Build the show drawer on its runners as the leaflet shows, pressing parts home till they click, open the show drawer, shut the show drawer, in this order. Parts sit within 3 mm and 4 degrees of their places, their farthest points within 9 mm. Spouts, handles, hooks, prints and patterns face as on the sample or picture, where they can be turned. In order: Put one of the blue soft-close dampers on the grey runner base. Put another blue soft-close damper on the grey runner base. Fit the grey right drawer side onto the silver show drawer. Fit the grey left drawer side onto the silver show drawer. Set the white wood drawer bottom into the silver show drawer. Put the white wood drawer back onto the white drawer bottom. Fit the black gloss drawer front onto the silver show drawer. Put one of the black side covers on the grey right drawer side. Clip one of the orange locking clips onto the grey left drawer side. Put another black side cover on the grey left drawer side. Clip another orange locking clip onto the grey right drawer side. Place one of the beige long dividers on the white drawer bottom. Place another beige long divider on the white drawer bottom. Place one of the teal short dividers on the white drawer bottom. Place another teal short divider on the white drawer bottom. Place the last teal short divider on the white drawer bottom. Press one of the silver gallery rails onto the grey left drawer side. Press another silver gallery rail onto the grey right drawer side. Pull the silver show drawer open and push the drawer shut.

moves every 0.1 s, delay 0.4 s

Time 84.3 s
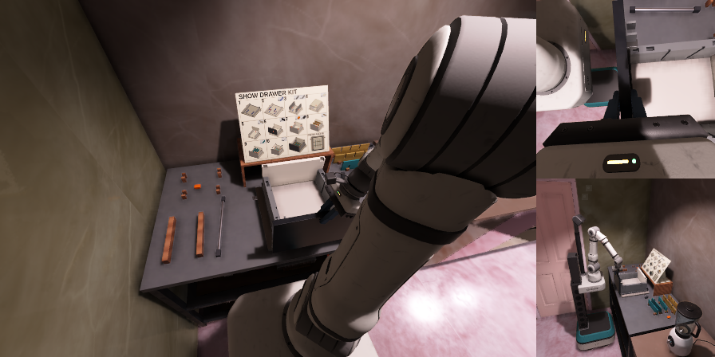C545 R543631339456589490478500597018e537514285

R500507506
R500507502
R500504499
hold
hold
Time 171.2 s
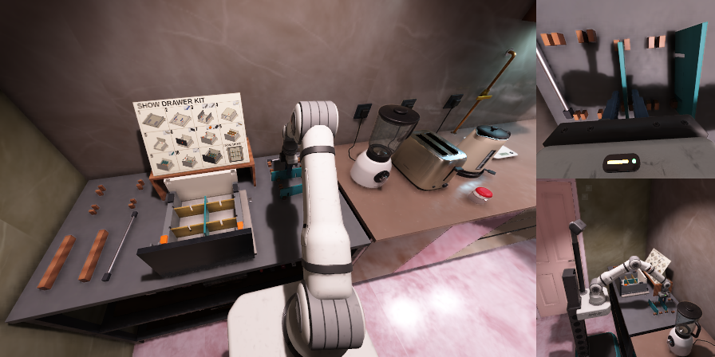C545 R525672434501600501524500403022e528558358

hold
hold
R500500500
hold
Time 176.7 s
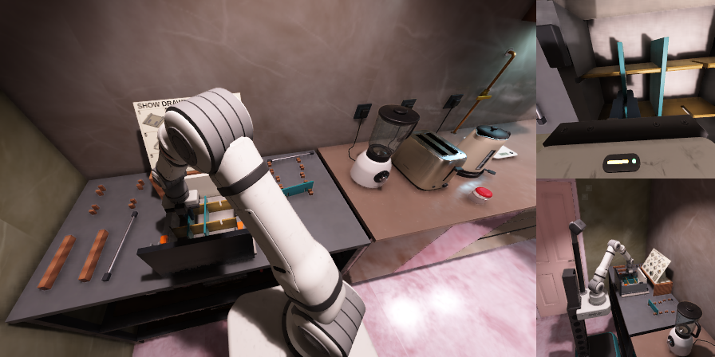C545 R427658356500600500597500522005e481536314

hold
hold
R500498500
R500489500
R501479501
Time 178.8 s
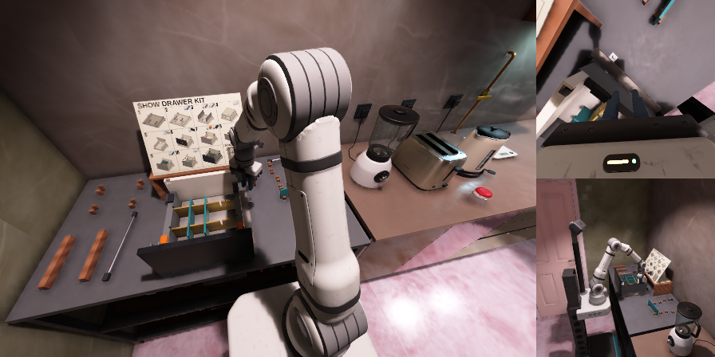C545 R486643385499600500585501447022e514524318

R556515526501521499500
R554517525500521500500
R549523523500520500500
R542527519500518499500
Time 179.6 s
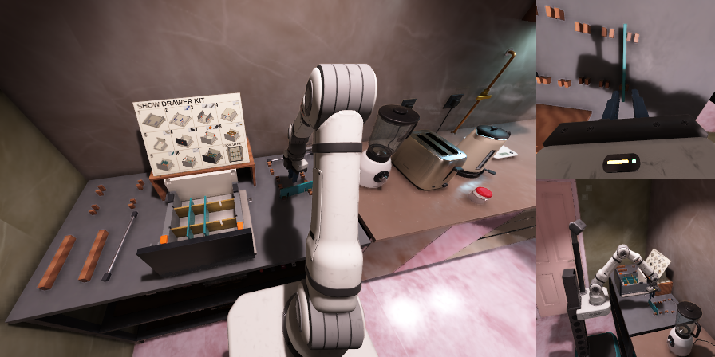C545 R531656405500600500541500409022e532534336

hold
hold
R500506501
R500512501
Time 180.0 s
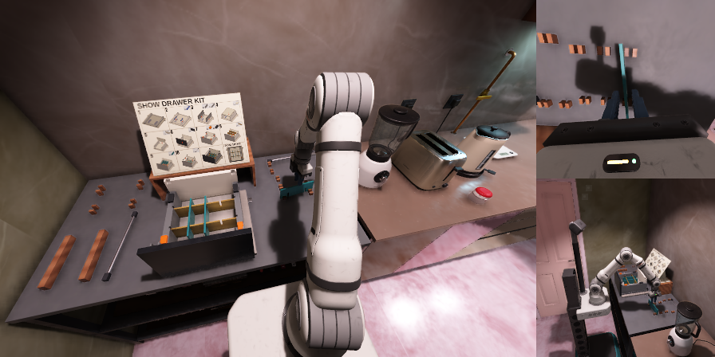C545 R535662407500600501536501407022e533537340

R500519501
R500521500
R500518500
R500512500
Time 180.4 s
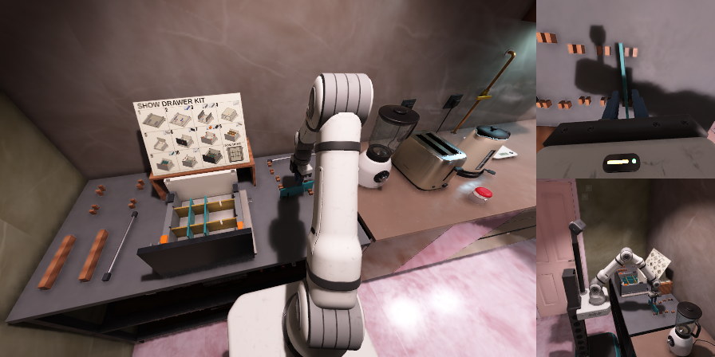C545 R535664407500600501536501407022e533539341

R500506500
hold
hold
R500499500501500500478
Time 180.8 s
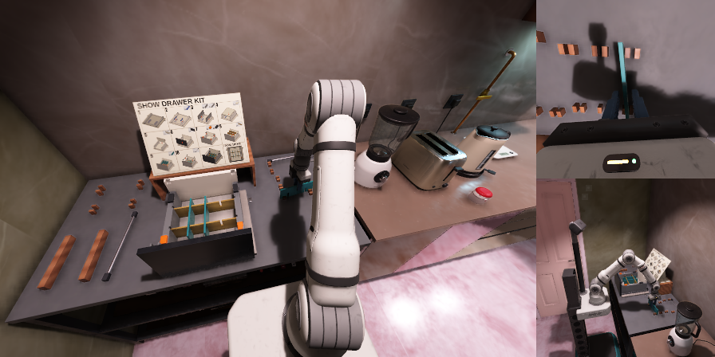C545 R535672407500600501536501407022e533542345

R500500500
hold
hold
hold
hold
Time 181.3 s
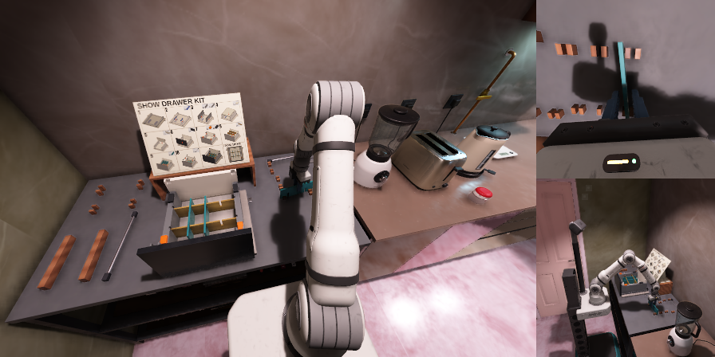C545 R535672408500600501536501407019e533542345

R500500500500500500500
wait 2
R500492500
R499482499
R496467497500497501500
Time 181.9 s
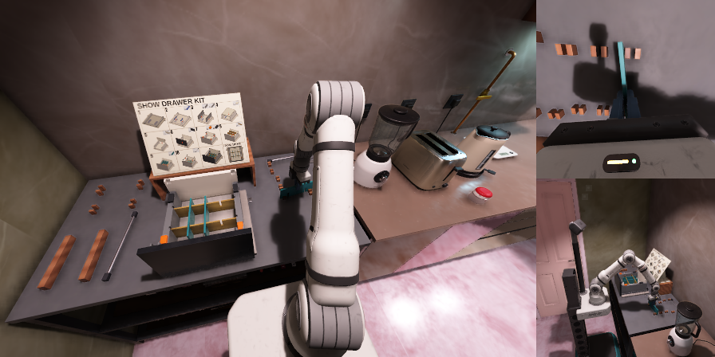C545 R535672408500600501536501407005e533543346

R489458493500493502500
R474453484499484502500
R461460477499477500500
R452468472499473500500
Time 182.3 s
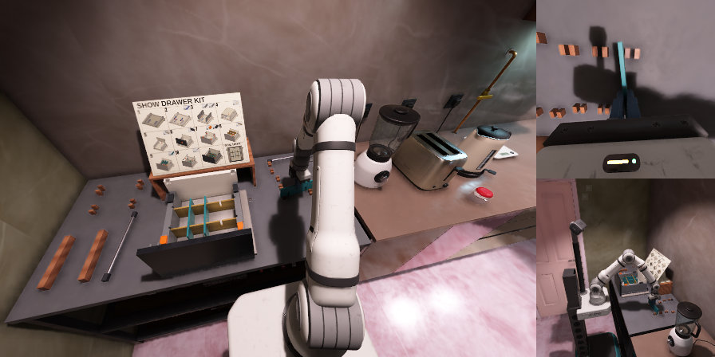C545 R534666407502600502537501407005e532539342

R450472471499473500500
R449474471499474500500
R447475470499474501500
R446476469499474501500
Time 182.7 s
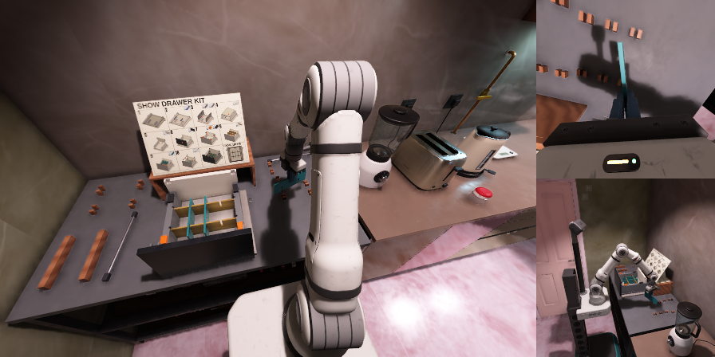C545 R519649399500600501563501422005e526528328

R446478469499474500500
R445481469500474500500
R444485470500473501500
R443490469500473501500
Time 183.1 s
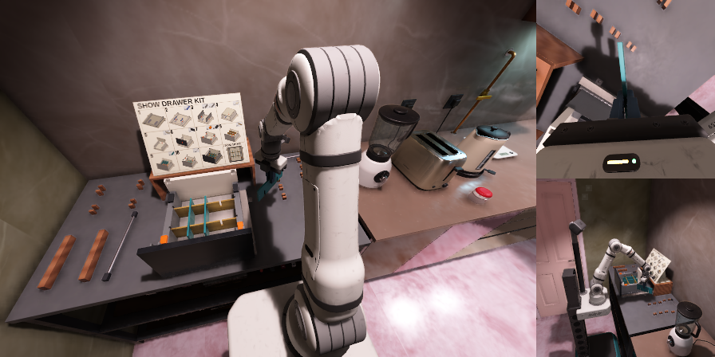C545 R497638386500600500588500452005e519522315

R443496470500473500500
R447508473500474500500
R455520478500477500500
R472524486500485501500
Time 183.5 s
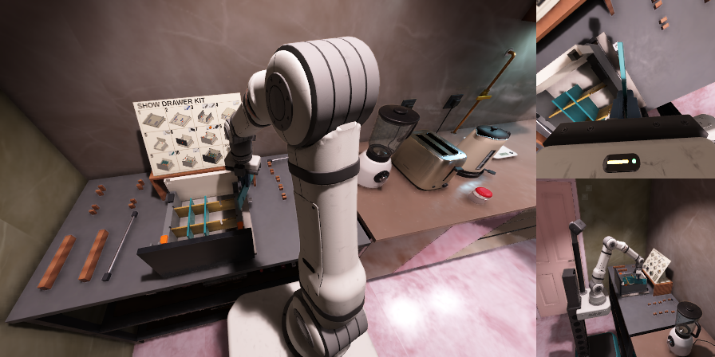C545 R474631372500600501599500489005e513520305

R488521494499493501500
R497512498
R499505500
hold
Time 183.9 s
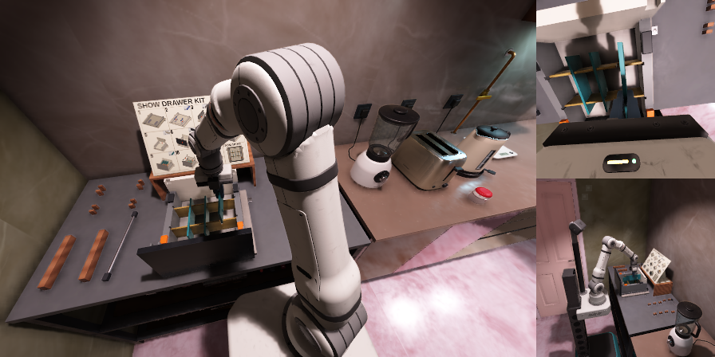C545 R456637362500600501598500521005e505522305

hold
hold
hold
R500502500
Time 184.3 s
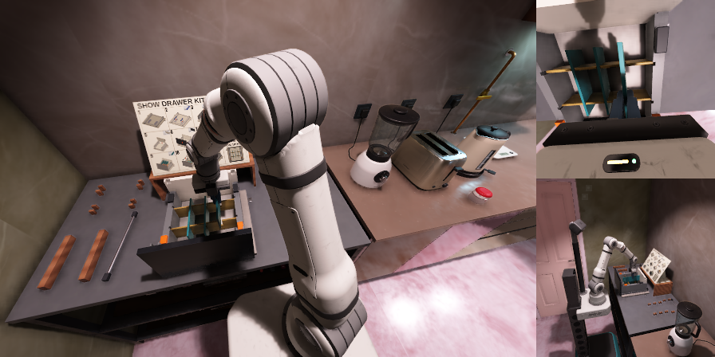C545 R455641362499600500597501523005e503523307

R501504500
R501507500
R500510500
R500517500
R500524500
R500530500
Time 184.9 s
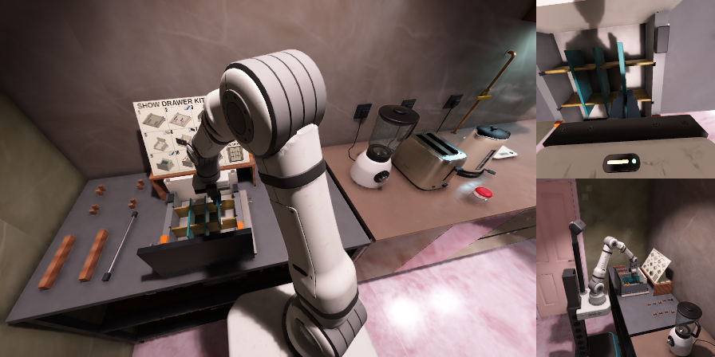C545 R455642362499600500597501523005e502523308

R500531500
R500527499
R500518501
R500508501
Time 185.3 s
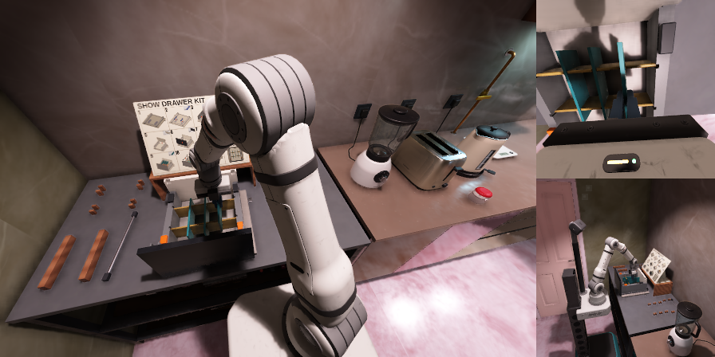C545 R455650362499600500597500523005e499526312

hold
hold
R500500500
R500500500500499500510
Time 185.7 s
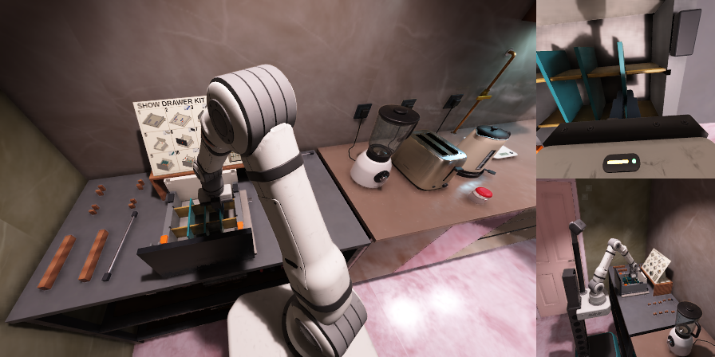C545 R455659362499600500597500523005e496529316

hold
hold
hold
R500498500
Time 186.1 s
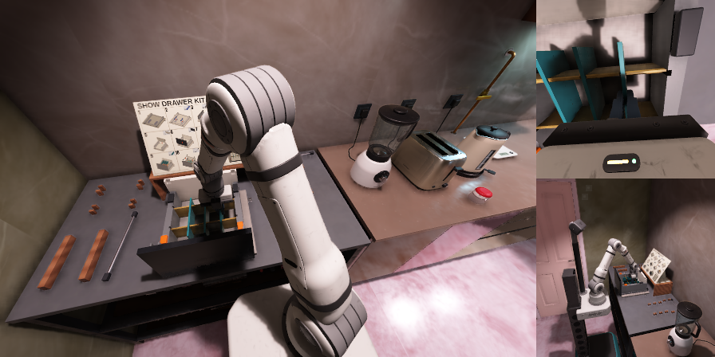C545 R455659362499600501597500523005e496529315

R500489500
R499479500
R495471498
R487469496500501499511
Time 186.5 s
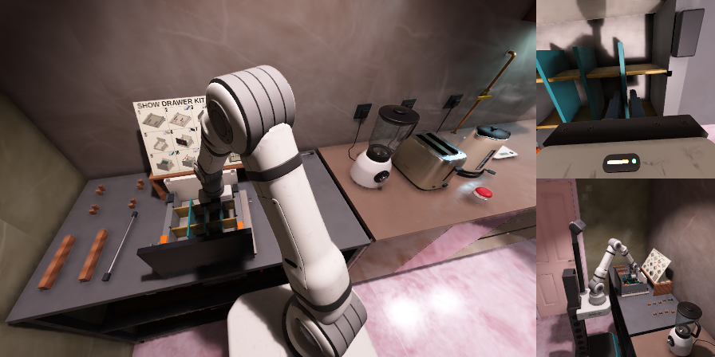C545 R455658362499600501597500523015e496529315

R469473492
R452481487500501500500
R442490484501501500500
R439496483501501500500
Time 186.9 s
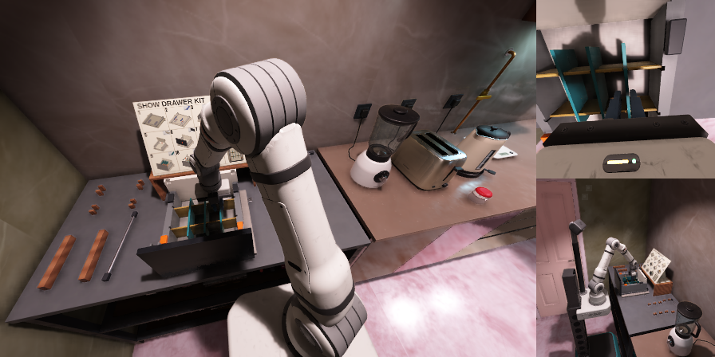C545 R452648361500600501597500523015e499525310

R439501482500501500500
R440504482500502500500
R440508482
R440510482500502501500
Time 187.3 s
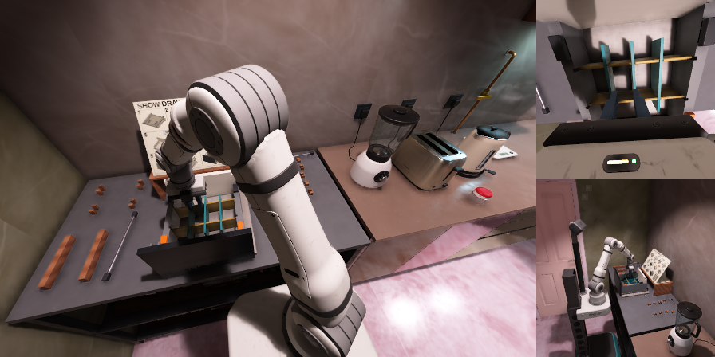C545 R426642354501600502598499521026e489528307

R440513482
R441516482500502501500
R442519483500502501500
R444522483500502501500
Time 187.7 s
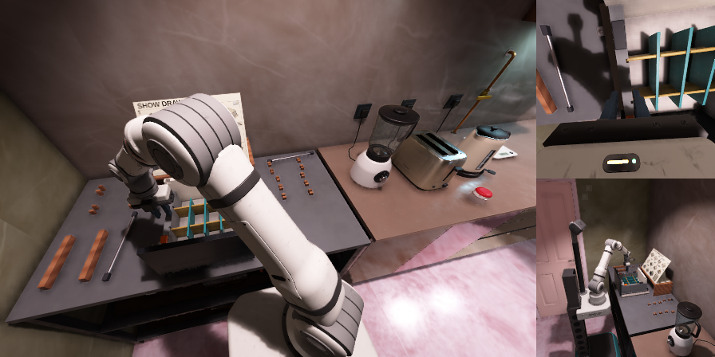C545 R404645347501600502598499519026e474538307

R446527483499502501500
R449532484499502501500
R456538487499502501500
R465540490500502501500
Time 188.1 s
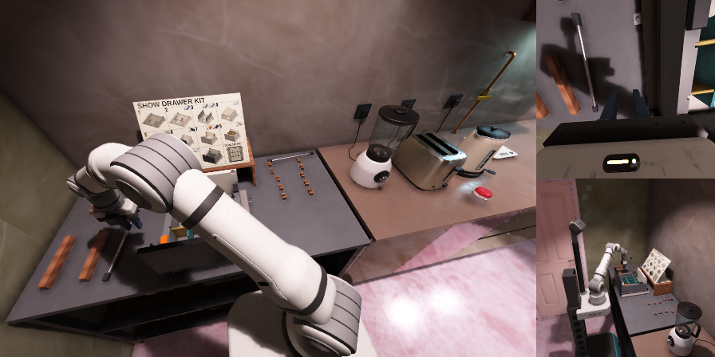C545 R379653339501600502599499516026e457554305

R478533494
R490523498500501501500
R498511500
hold
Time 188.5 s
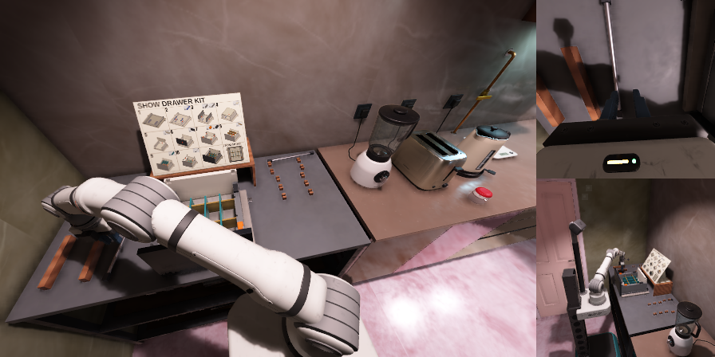C545 R361668332501600501599499513026e443576304

hold
hold
R500508500
R501517499
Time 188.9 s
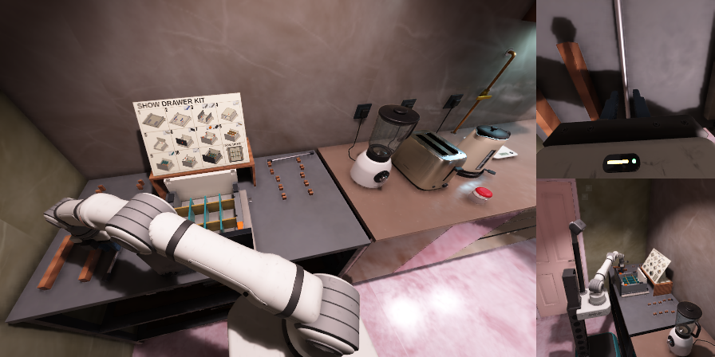C545 R358674331500600501599500512026e441582304

R501520499
R500516499
R500509500
hold
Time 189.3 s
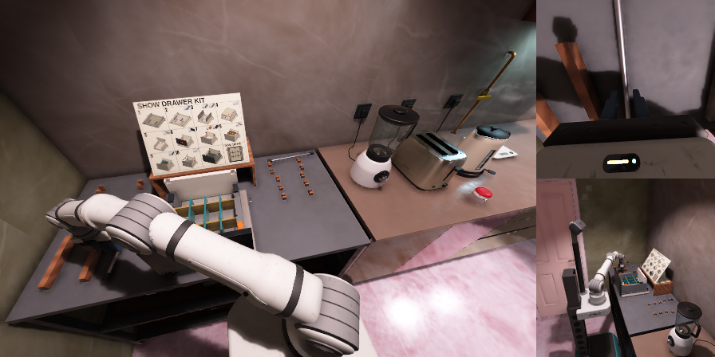C545 R358678331500600501599500512026e440584304

hold
R500500500499500500474
hold
hold
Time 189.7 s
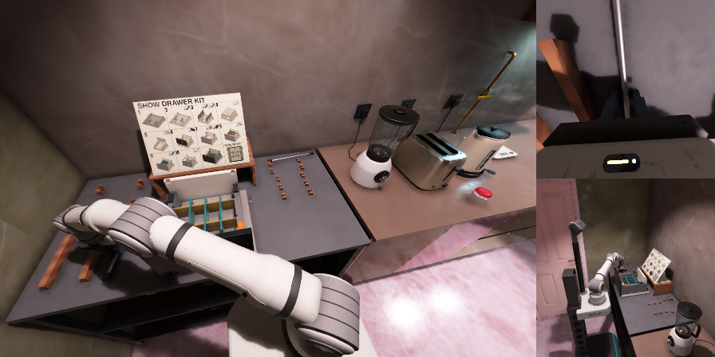C545 R358682331500600501599500512026e440586304

hold
hold
hold
hold
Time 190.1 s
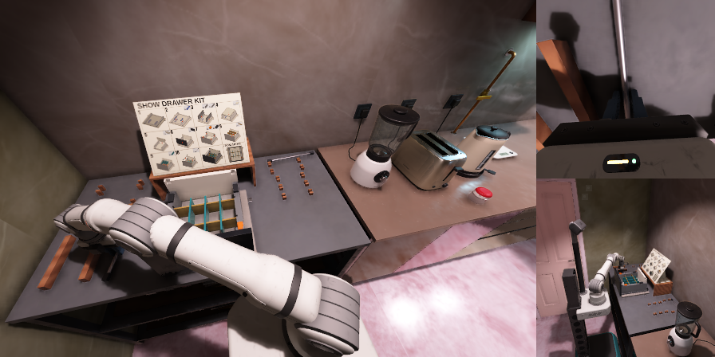C545 R358682331500600500599500512010e440586304

hold
R501490500
R503479500501499500500
R513464504501498500500
R525455507501496499500
R534451511501496499500
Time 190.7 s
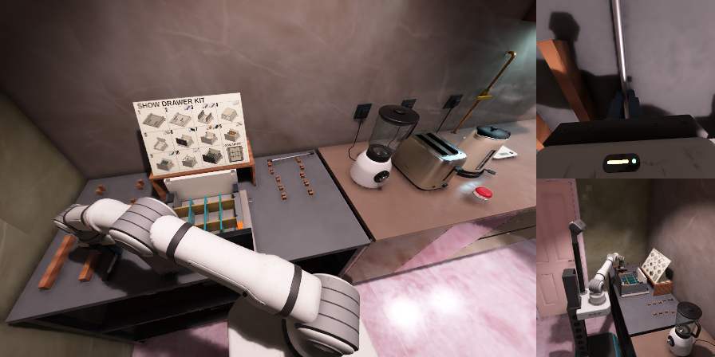C545 R358681331500600500599500512009e440585304

R539453512501496499500
R541454512501496499500
R543455512501497499500
R544456511
